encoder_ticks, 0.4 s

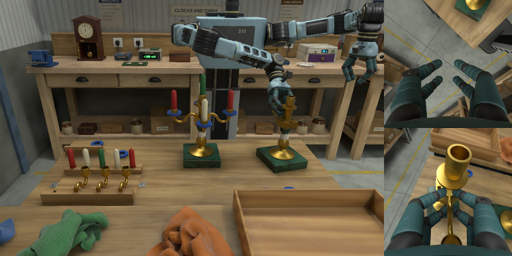R joints 91 -11 -107 93 -135 88 10, 460 134 204, 73 0 -68, 13 -98 14, 5, tips 18 -8 129, 19 13 130, -19 8 130, -19 -1 127. L joints 121 68 -111 93 -78 98 -121, 474 388 330, 0 0 -100, -82 -57 0, 21, tips 19 18 131, 19 -18 131, -19 -18 131, -19 18 131. Torso joints 719. Base. Camera 1396 -316 574, -90 9 -42, 10 100 1
3083,1926,835,3101,509,3046,2164,5,18,-8,129,19,13,130,-19,8,130,-19,-1,127,3429,2822,788,3105,1155,3160,666,21,19,18,131,19,-18,131,-19,-18,131,-19,18,131,719,0,0,2048

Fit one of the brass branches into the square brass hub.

3080,1920,832,3098,508,3046,2168,0,19,12,118,20,-25,102,-19,-25,105,-19,26,106,3428,2822,788,3105,1155,3159,666,21,19,18,131,19,-19,132,-19,-19,131,-19,18,131,719,0,0,2048
